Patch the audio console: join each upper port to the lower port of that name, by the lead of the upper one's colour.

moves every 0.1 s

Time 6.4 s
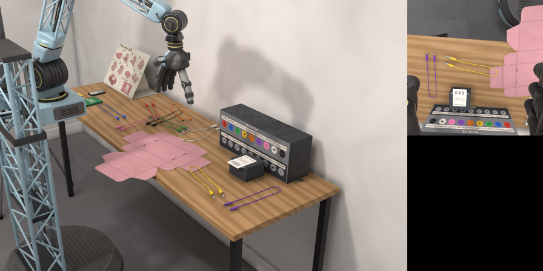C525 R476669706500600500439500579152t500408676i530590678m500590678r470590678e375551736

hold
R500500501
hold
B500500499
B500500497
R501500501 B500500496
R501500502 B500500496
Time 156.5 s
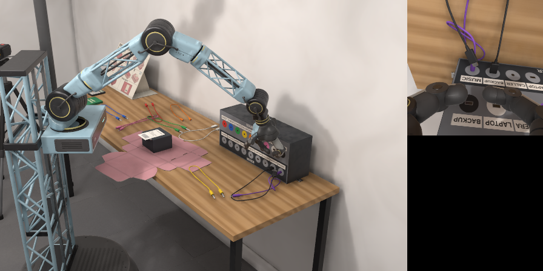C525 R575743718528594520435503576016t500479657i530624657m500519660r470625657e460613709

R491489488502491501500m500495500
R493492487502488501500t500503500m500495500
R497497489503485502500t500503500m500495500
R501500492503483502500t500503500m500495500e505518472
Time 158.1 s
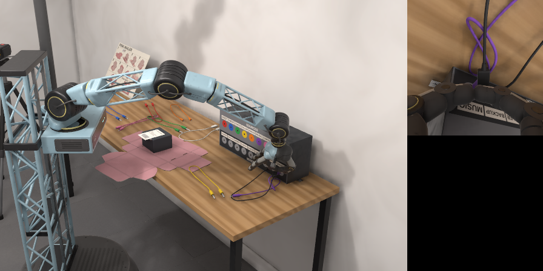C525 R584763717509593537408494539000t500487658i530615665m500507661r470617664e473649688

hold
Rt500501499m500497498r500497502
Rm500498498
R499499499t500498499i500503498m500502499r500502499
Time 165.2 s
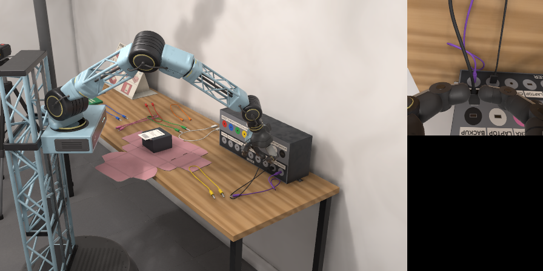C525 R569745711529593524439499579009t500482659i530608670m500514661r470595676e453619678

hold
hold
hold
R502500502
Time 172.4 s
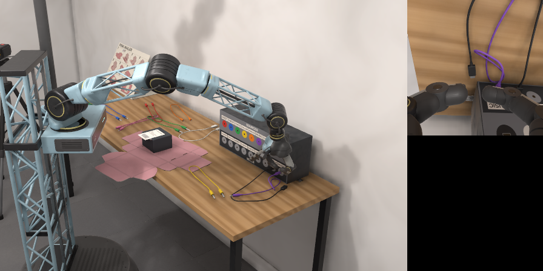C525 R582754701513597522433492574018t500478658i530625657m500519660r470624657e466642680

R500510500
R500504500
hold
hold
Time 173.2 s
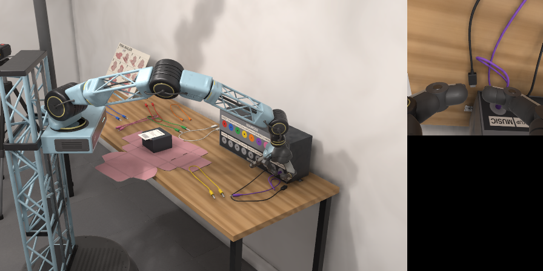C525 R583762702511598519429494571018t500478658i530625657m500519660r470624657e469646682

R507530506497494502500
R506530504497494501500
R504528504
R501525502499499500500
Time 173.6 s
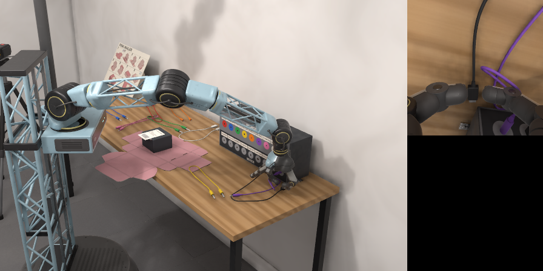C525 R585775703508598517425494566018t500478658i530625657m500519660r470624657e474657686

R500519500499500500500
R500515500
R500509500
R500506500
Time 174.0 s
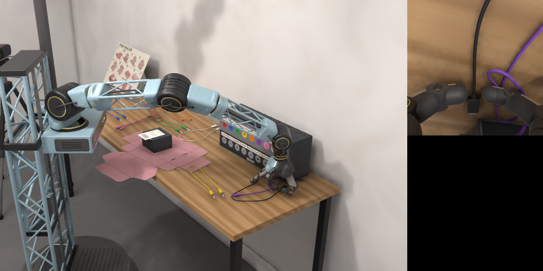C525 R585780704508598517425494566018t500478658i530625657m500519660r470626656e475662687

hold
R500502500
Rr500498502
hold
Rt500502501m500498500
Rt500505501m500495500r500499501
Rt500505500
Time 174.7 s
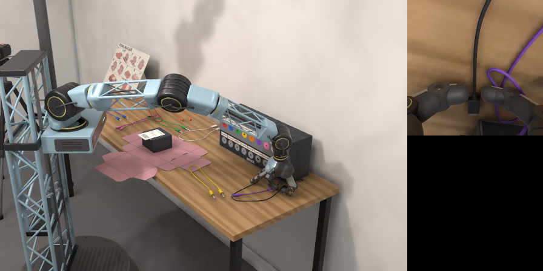C525 R585780703508598517425495566013t500481658i530625657m500517660r470626655e476662686

Rt500504500m500495500
Rt500504500m500495500
R500502500m500495500
Rt500503500m500495500
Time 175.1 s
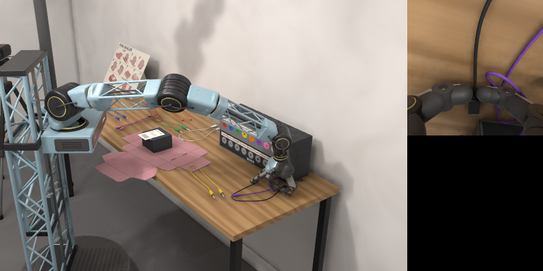C525 R585780703508598517425495566003t500485658i530625657m500511660r470626655e476662686

Rt500504500m500495500
Rt500504500m500494500
Rt500504500m500494499
R499503500t500504500m500494499
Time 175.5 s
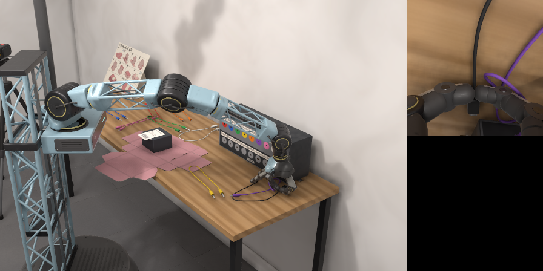C525 R585780703508598517425495566000t500487658i530625657m500508661r470626655e476662687

Rt500501499m500496498r500498502
Rt500505497i500497503m500491495r500493506
Rt500508495i500493506m500486491
Ri500491507m500485490r500493506
R500501500t500509495i500492506r500492506
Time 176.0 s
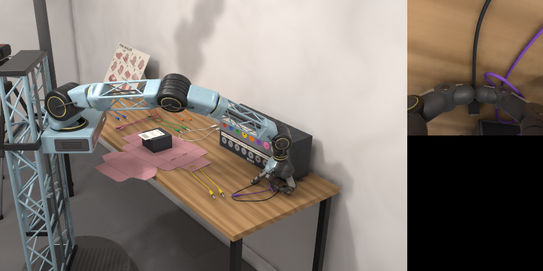C525 R585780703508598517425495566000t500487658i530620661m500508661r470623659e476662686

R499498499i500492506r500492506
R498491495i500492506r500492506
R495486488i500492506r500492506
R491484478500501499500i500492505r500492506
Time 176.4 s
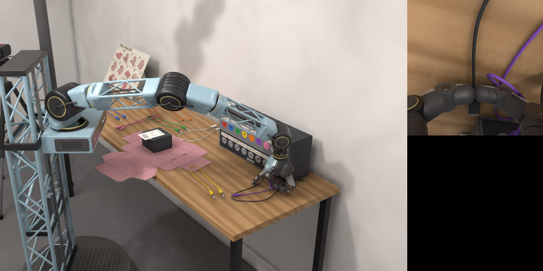C525 R584778702507598517425494566000t500488658i530613666m500508661r470617663e474659685

R487487470501503499500t500506496i500492505m500489493r500492505
R483493462501504499500t500505497i500492505m500490494r500492505
R482498460501505499500t500504498i500492505m500492496r500492505
R483505465502504499500r500492505
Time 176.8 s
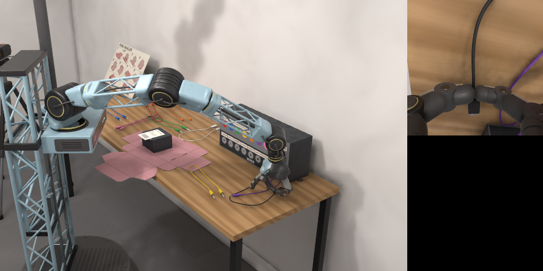C525 R579774689510598517428495569000t500487658i530604672m500508661r470608669e468652675

R488508472501503499500r500493504
R492511482t500501498i500505497m500497496r500502499
R495510490500501500500t500494500i500513492m500506498r500515491
R498506496t500489501i500520486m500513499r500516490
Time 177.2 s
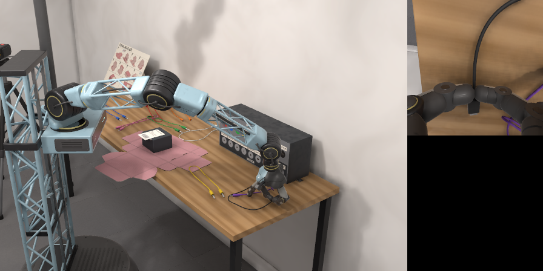C525 R574778679511598518431495572000t500486658i530605672m500509660r470606671e465653669

R499503498t500489500i500517487m500514500r500516489
R500500500i500514489m500510501r500511491
R500497500m500504500r500508493
R500489500t500499500
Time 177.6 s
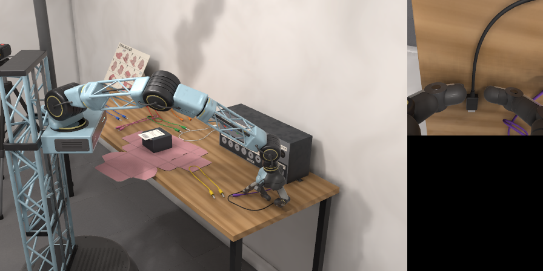C525 R574778678511598518431495572022t500477658i530623658m500521660r470622659e465653669

R500481500
R499471500502500498500t500498500m500502500
R498467499503500497500t500498500
R498470498503500497500
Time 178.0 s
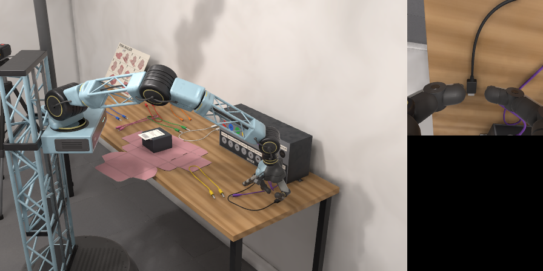C525 R574768678514597520431495572024t500475658i530625657m500523660r470625657e462646667

R499478499503500497500
R499489500
hold
hold
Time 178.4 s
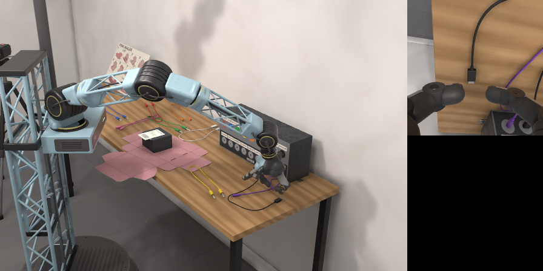C525 R573762678516596522431495572026t500474658i530625657m500524660r470625657e459642665

hold
R502505501502500499500
R505511503503501497500
R508521505504501496500
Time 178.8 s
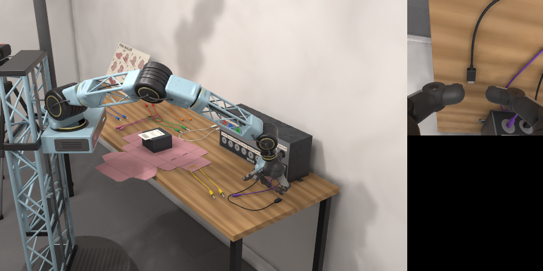C525 R574763678517596524431494572026t500474658i530625657m500524660r470625657e459645664

R509526507504501495500
R507529506504501495500
R504526504
R501521501
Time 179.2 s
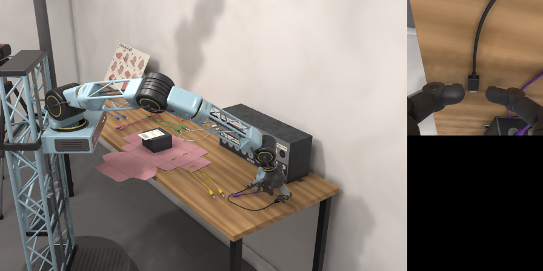C525 R577775681523593529431495573026t500474658i530625657m500524660r470625657e460653661

R501516501
R500512500
R500507500
hold
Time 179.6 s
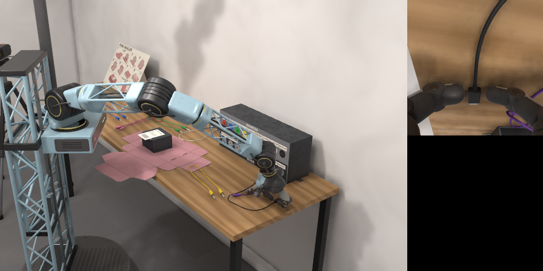C525 R578780681524593529431495573026t500475657i530625657m500524660r470625657e461657661

hold
Rt500504501m500496500
Rt500505501m500495500
Rm500495500
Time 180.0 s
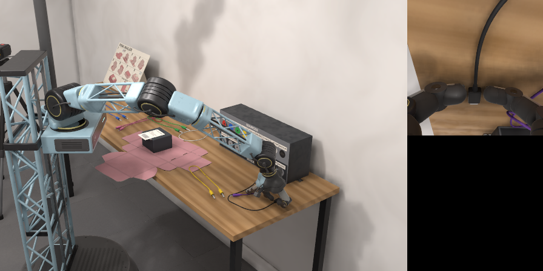C525 R578780681524593529431495573019t500478658i530625657m500520660r470625657e461657661

R499502500501500500500t500504500m500495500
Rt500503500m500495500
Rm500495500
R499502501500500500500t500500499m500497499
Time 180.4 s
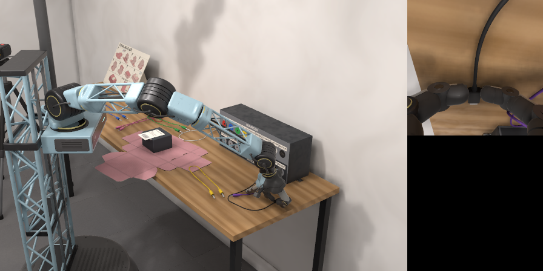C525 R578780681524593529432495573014t500480658i530625657m500517661r470625657e461657660

Rt500504498i500497503m500490495r500495505
Rt500509495i500493506m500484491r500493506
Ri500491508m500484491r500493506
R500501500t500507497m500488494r500492506
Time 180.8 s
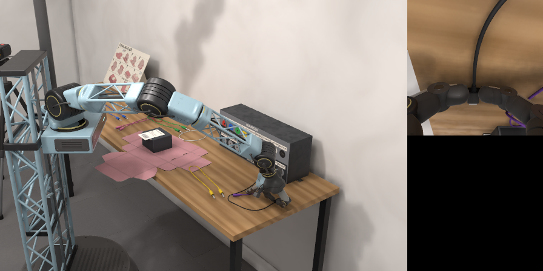C525 R577780681524593530432494573011t500480657i530623659m500514660r470618662e461657660

Rr500492506
Ri500491507r500492506
Rt500506498i500491507m500492496r500493505
Rt500503499i500493505m500495498r500497502
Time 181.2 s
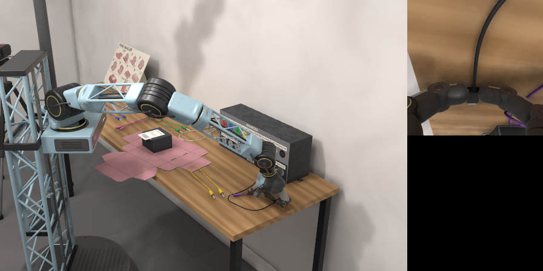C525 R577780681523593530432494573011t500480658i530620661m500514659r470610668e461657660

Ri500495504r500501499
hold
Ri500495504r500504497
Ri500496503r500504497
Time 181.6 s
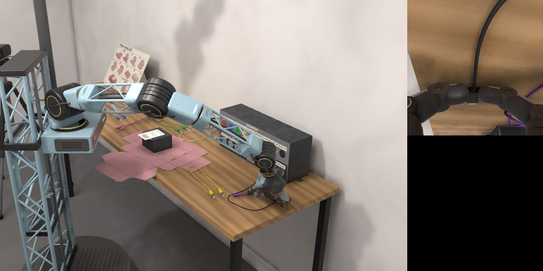C525 R577779681523593530432493573011t500480658i530620661m500514660r470612667e461657660

Ri500497502
hold
Ri500495504
R500500500
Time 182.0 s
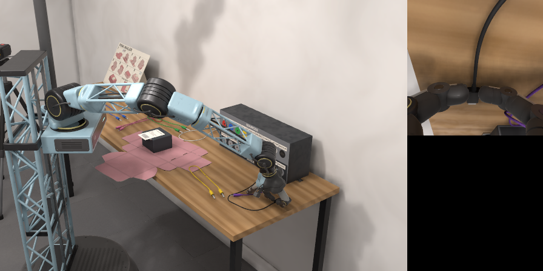C525 R577779681523593530432494573011t500480658i530620661m500514660r470614665e461657660

R500497500
R500494500
R500489500
R500484500t500505498i500497502m500494497r500498501
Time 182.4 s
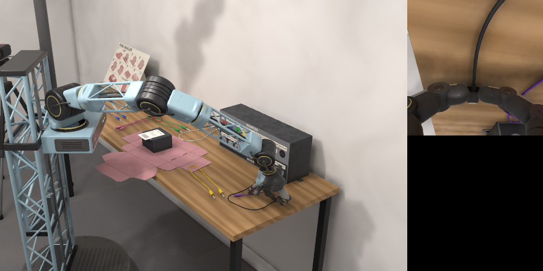C525 R577776681524593529432495573011t500480658i530616664m500514660r470614665e461655660

R500480500i500495504m500493497r500494504
R500481500i500492505m500492496r500492505
R501484500t500505497i500492505r500492505
R500490501i500494504r500492505
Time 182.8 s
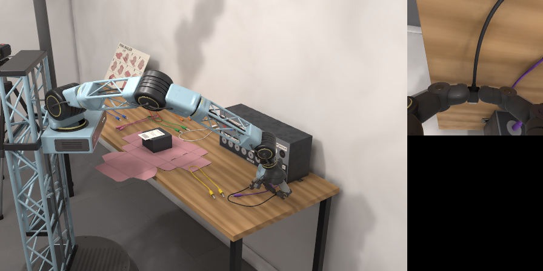C525 R577769681524593529432495573010t500480658i530607670m500514660r470606670e459650661

R500496501i500492504r500492505
Ri500493504r500491504
hold
Ri500494503r500496502
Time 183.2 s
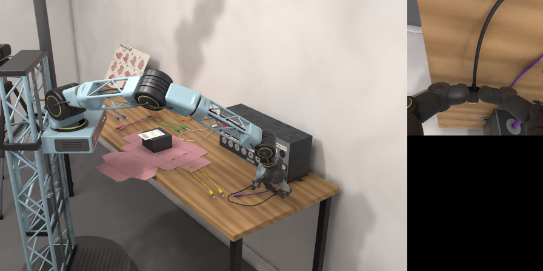C525 R577769681524593529432495573010t500480658i530600674m500514660r470596675e459650661

R499498502t500508496i500497501m500488494
R498495506t500509495i500497501m500486492
R496489513500501499500t500510495i500498501m500485492
R494483520499501499500i500498501r500499500
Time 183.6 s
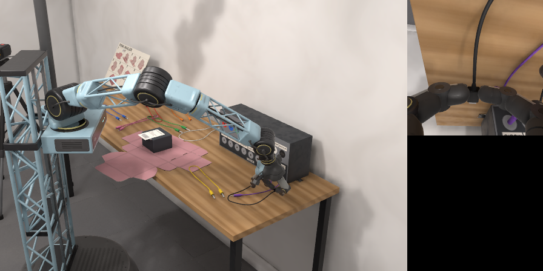C525 R576766685525592529432495573010t500481658i530596676m500514660r470596676e458647661

R492477527499502499500
R490473533499502499500
R489471535499502499500
R489469536499502499500i500499500
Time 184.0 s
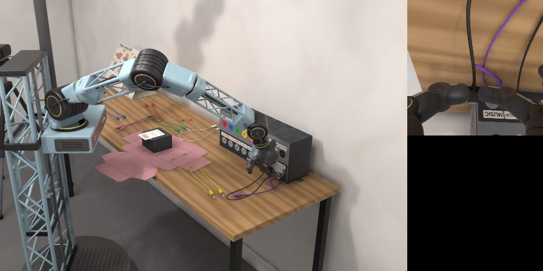C525 R573756696527592527434498575010t500481658i530595676m500514660r470595676e455633667

R490471534500502499500r500499500
R491475531500501499500
R493480523500501499500
R495486516
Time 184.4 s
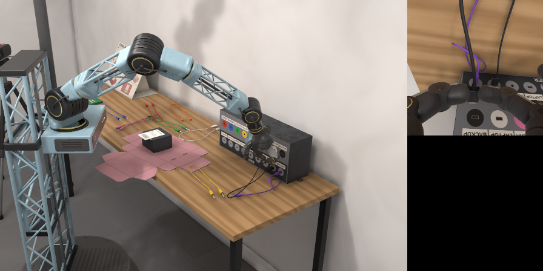C525 R569746709530592526436499577010t500481658i530594676m500514660r470594676e452621674

R497492509500500500500
hold
hold
R500500500
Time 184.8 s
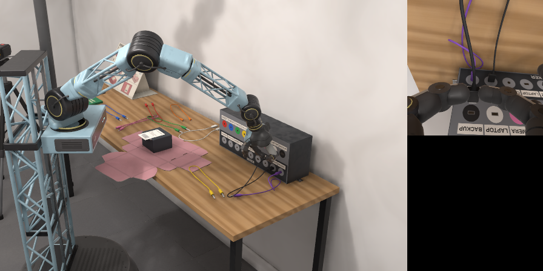C525 R568744711530592526436499577010t500481658i530594676m500514660r470594676e451619675

hold
R501500501
R503500502
R506500505
R509500507
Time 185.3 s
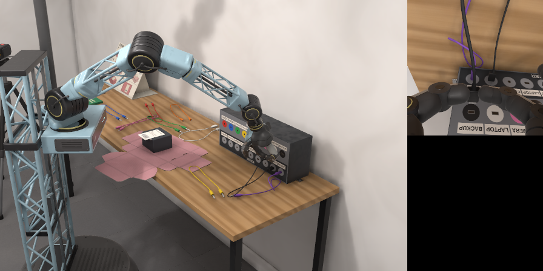C525 R570744712530592526436499577010t500481658i530594676m500514660r470594676e452620676

R511500508
R513500509
R513501510
R513501510
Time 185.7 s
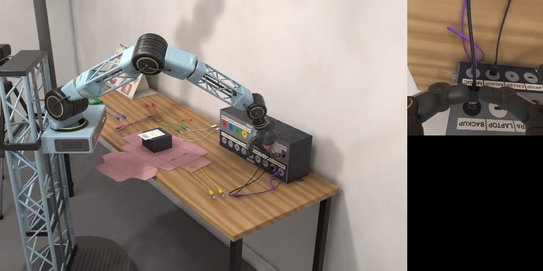C525 R574744715529592526436499577010t500481658i530594676m500514660r470594676e456622679

R510501507
R507499506
R504500503
R502500501
